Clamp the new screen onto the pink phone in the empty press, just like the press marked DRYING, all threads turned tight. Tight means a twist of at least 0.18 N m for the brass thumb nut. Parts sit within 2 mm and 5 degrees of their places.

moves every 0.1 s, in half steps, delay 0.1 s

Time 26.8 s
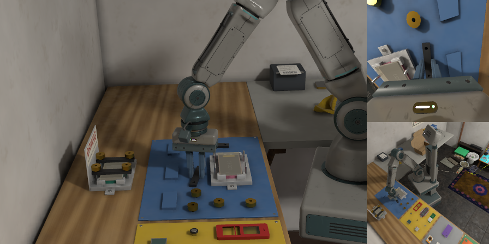C522 R499671564500600500402500521017e557547577

R500476500
R500454500
R503438500500504500500
R507440501500516500500
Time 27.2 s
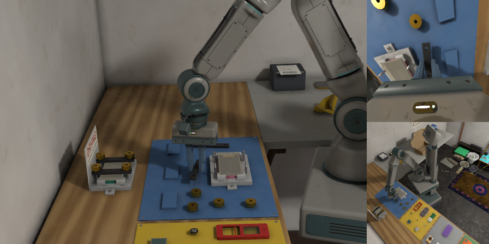C522 R499662564500600500403500522017e563544575

R516454500500532500500
R531476496500560500500
R548490494500586500500
R562498492500602500500
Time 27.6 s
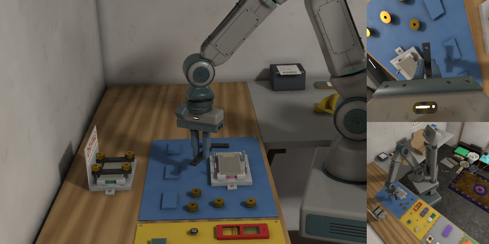C522 R503656563499600500415500552017e570541573

R570500491498608499500
R566502493498606499500
R553506493500598500500
R535512494500570500500
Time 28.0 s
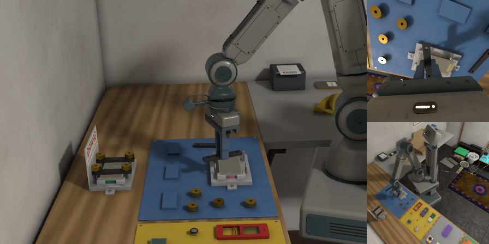C522 R517656562500600500475500597017e580537568

R520514498500542500500
R507510501500520497500
hold
R500500500500500500500
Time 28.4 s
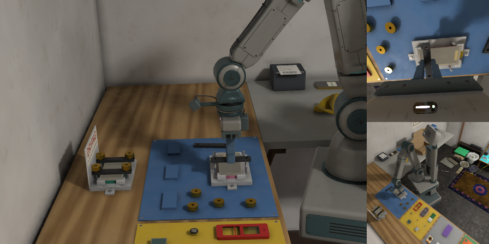C522 R521658562500600500503500600017e583537567

hold
hold
hold
R500502500
R500504500
